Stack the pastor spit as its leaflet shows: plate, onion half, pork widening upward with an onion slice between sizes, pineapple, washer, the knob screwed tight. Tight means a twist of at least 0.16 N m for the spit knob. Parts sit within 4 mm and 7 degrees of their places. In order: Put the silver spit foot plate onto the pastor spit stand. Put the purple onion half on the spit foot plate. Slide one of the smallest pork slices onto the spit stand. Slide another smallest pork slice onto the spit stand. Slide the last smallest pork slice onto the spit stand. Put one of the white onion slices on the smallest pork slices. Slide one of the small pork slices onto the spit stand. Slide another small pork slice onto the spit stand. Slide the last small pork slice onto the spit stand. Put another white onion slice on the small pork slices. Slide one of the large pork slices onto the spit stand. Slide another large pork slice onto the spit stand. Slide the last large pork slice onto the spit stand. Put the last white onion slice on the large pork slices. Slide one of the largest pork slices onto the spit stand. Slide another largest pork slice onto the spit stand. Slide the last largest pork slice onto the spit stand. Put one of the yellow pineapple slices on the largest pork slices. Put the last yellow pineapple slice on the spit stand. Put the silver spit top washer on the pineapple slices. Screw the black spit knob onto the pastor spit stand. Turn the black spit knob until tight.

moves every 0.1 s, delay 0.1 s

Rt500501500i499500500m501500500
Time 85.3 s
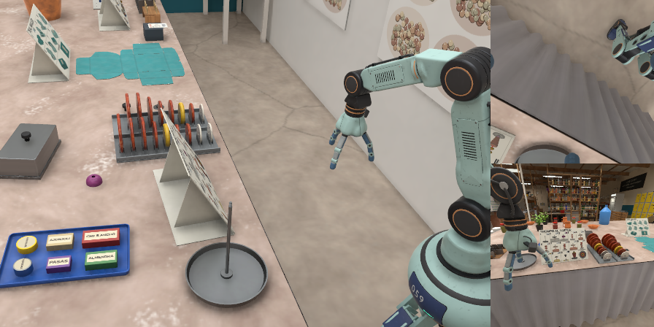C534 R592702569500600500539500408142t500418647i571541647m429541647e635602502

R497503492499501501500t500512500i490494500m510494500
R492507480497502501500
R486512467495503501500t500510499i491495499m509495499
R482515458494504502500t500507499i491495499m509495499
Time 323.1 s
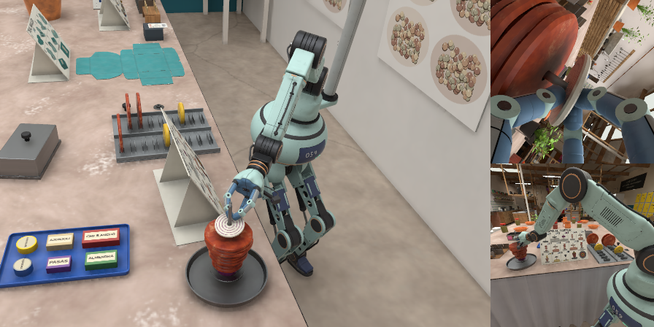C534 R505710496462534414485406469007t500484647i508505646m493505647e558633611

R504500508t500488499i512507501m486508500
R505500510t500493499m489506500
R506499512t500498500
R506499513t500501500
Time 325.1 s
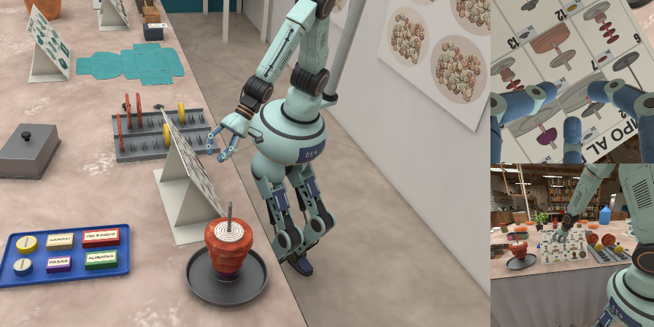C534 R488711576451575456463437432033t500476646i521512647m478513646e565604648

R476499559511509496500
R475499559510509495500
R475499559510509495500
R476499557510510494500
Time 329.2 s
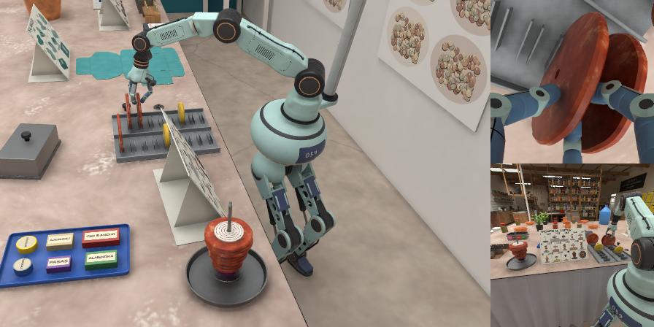C534 R400731699483598495405483473026t500480646i518510647m481511646e493645688

Rt500504500i496497500m504498500
Rt500504500i495497500m504498500
Rt500499500m504497500
Rt500499500i495497499m504497500
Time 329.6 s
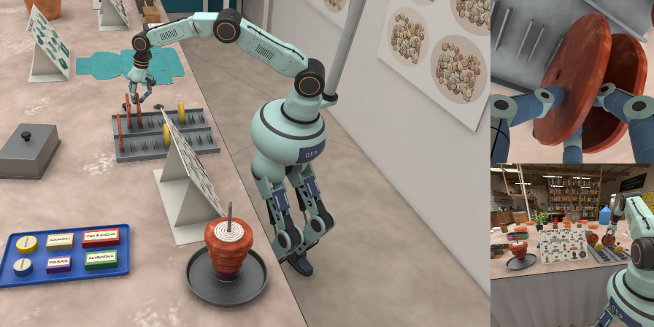C534 R400731699483598495405483473017t500484647i513508647m486509647e493645688

Ri494496499m504497500
Rm505497500
Ri495496500m505497500
Ri495496499m505497499
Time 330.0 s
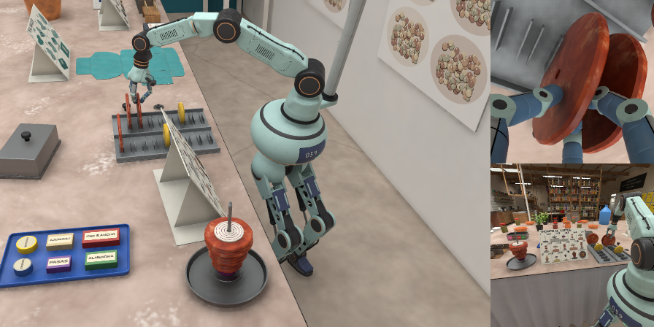C534 R400731699483598495405483473011t500481647i509506647m490506647e493645688

Rm506496499
Rt500505498i495497496m504497497
Rt500508497i492495494m508495495
R500499500t500511495i488493492m511493492
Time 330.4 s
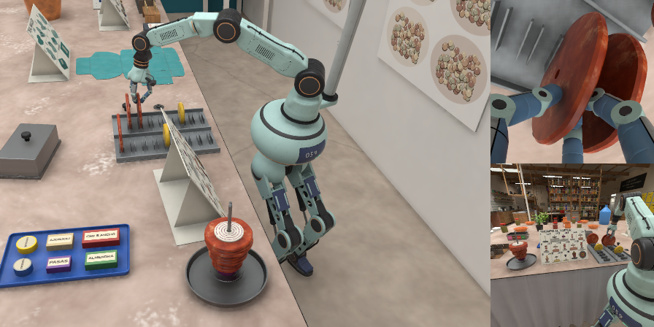C534 R400731699483598495405483473007t500482647i506504647m493504647e493645688

R501490500
R501478500
R503466495500501500500
R507459488499502501500
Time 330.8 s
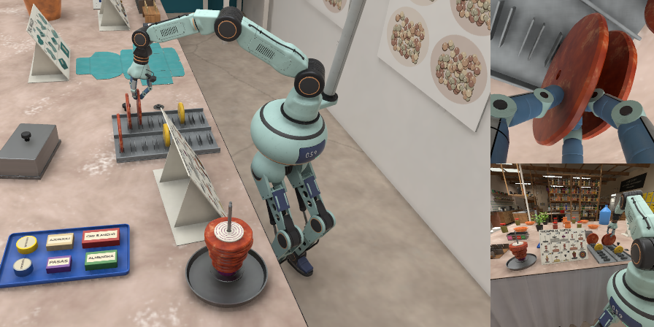C534 R400724699483598495405483473005t500483646i506504646m494504646e494643688

R513461473497505503500
R518468459496507505500
R519472452496507508500
R517473450496506511500
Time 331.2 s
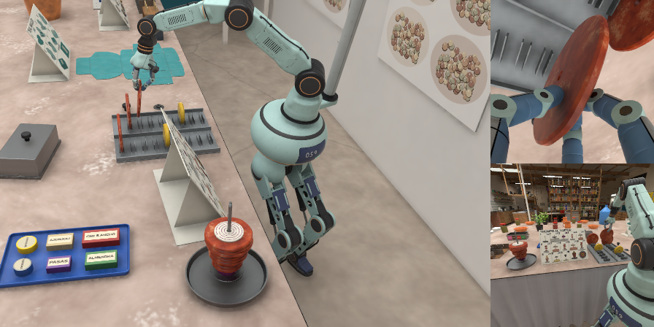C534 R407708682474596492405473483005t500483646i506504646m494504646e507626679

R516474449496505512500
R515475450496504513500
R514474448496502515500
R515476449497500516500
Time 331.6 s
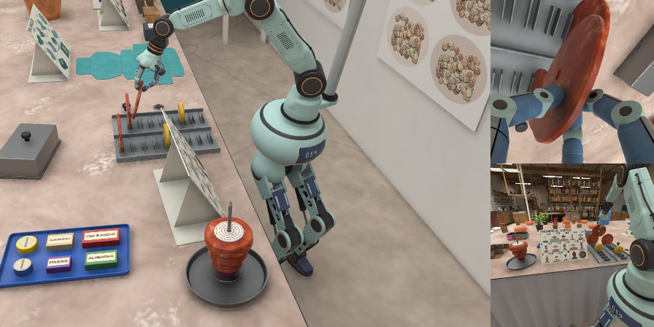C534 R412698662457590490411456490005t500483646i505504646m494504646e519616671

R517477449497499516500
R519479450496498515500
R521480449496496515500
R523482449497495515500
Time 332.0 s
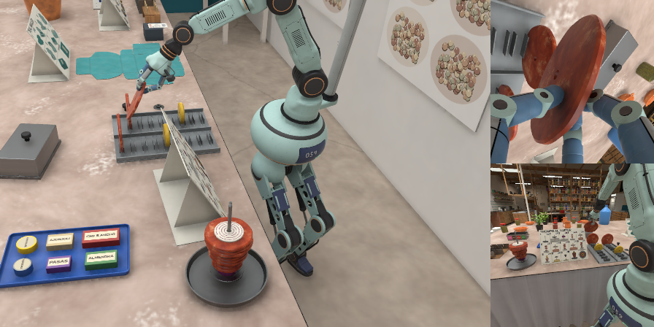C534 R419687636435574484426434491005t500483646i505504646m494504646e539606661

R525485449497494515500
R526487449497493514500
R529489448496492513500
R531490448496491513500
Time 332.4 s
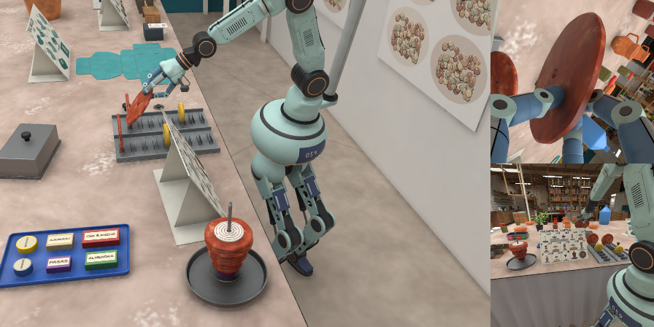C534 R429681616424560475441420488005t500483646i505504646m494504646e548604657

R533491447497490513500
R533493447497489512500
R534495446496488511500
R535497446495488511500
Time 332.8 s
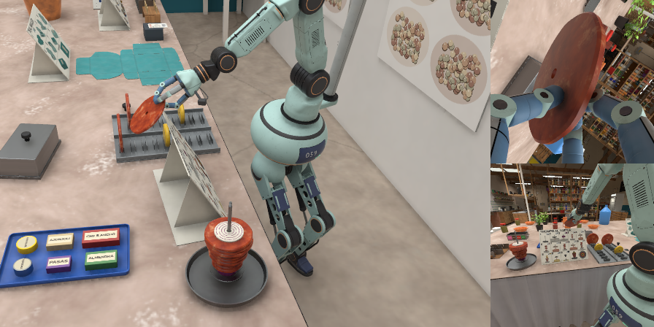C534 R442677592419544461459410484005t500483646i505504646m494504646e556603653

R535498449495488510500
R535499449495488510500
R534501450494488510500
R535503449494488509500
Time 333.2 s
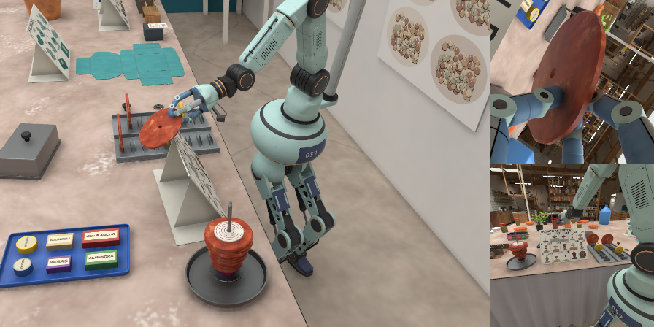C534 R459676566422526443478403486005t500483646i505504646m494504646e559606646

R536503449493487508500
R537504450493487508500
R536506451493488508500
R536508452492488508500
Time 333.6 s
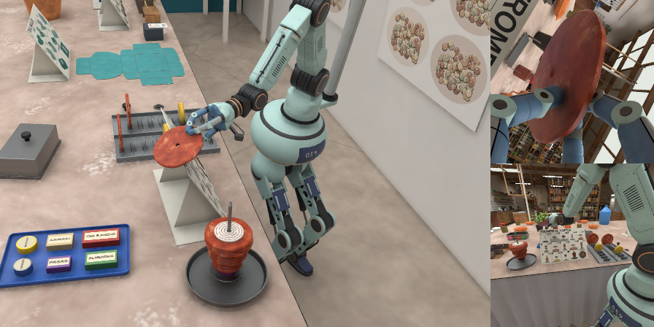C534 R475678543432511428492401493005t500483646i505504646m494504646e559611635

R537509452491487507500
R537510453491487506500
R538512453491488506500
R537513454491489506500
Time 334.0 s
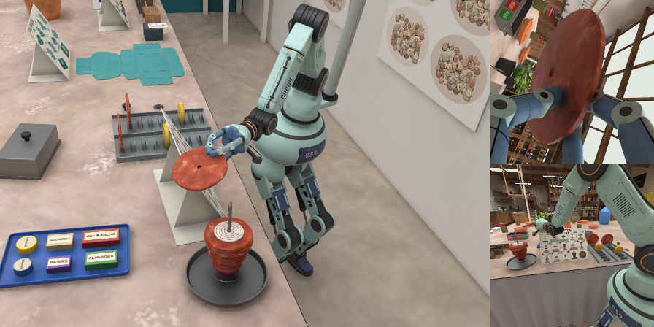C534 R492682521445494417502400505005t500483646i505504646m494504646e559621622

R534512458491489505500
R529511464492490505500
R522508472494493504500
R515506481496495502500
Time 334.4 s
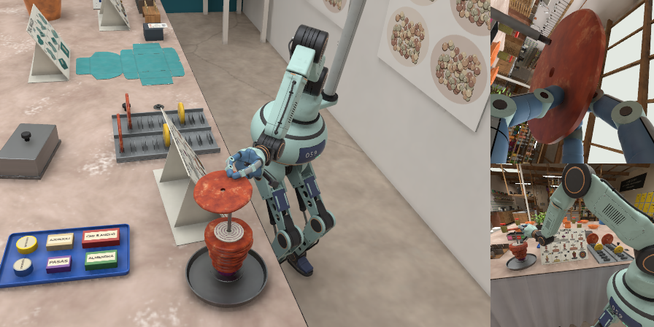C534 R506686505457482411508402517005t500483646i505504646m494504646e559632611

R507503491
R502501497499499501500
hold
hold
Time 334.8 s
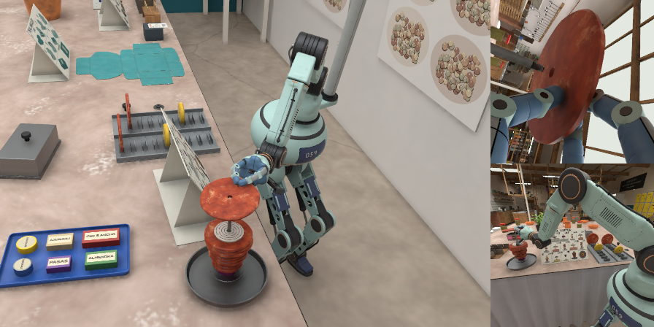C534 R507687502460480411509402519005t500483646i505504646m494504646e559635609

R500504501496500502500
R501508502493500504500
R502508501493500504500
R502506502493500503500
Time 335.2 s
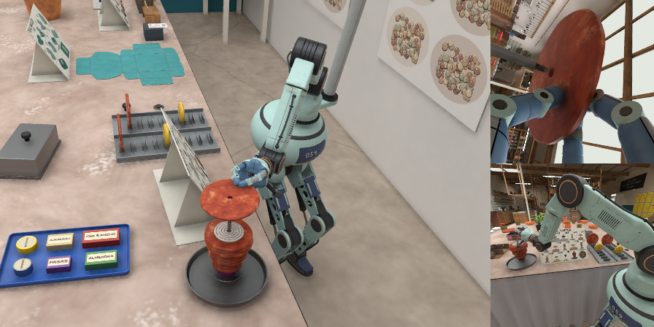C534 R508689503461473412512404524005t500483646i505504646m494504646e558638607

R501503502496500502500
hold
R499500500499500501500
hold
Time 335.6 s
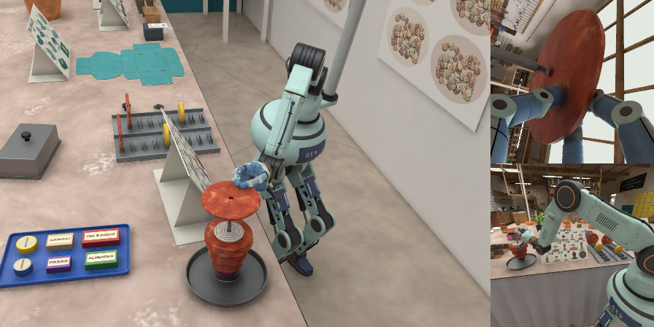C534 R508690503461468414514405529005t500483646i505504646m494504646e557642605

hold
hold
R500502500
R500504500
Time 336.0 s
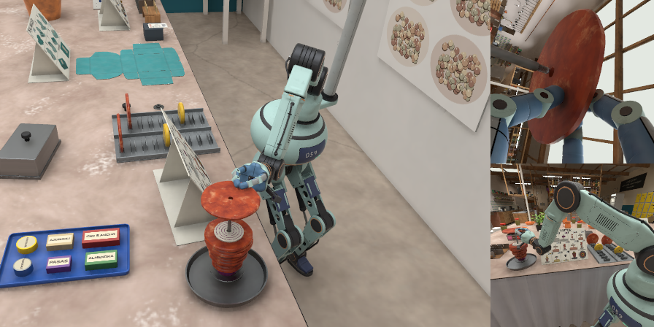C534 R508690503461467414515405529005t500483646i505504646m494504646e557642605

R500505500
R500505500
R500505500
R500505500
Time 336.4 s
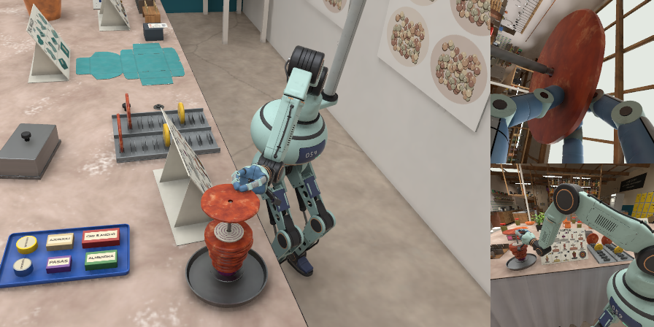C534 R508693503461468414515405529005t500483646i505504646m494504646e557644604

R500505501
R500505501
R500504500
hold
